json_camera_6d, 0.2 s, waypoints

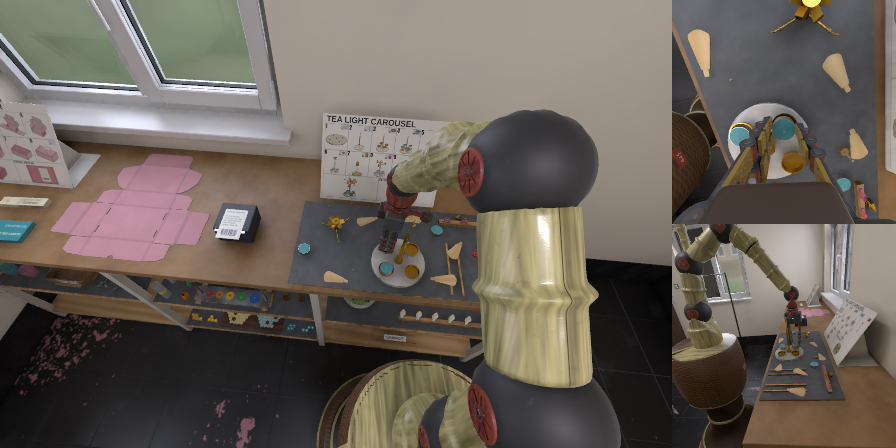R 162 53 924, -1 57 82, 28 -79 54, 36. Base. Camera 865, 0 -57 -82
{"arm": {"position": [0.162, 0.053, 0.924], "rotation": [-0.959, -0.235, 0.155, 0.282, -0.791, 0.543], "gripper": 0.036}, "base": [0.000, 0.000, 0.000]}

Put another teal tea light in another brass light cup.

{"arm": {"position": [0.163, 0.057, 0.931], "rotation": [-0.959, -0.235, 0.157, 0.282, -0.790, 0.544], "gripper": 0.001}, "base": [0.000, 0.000, 0.000]}
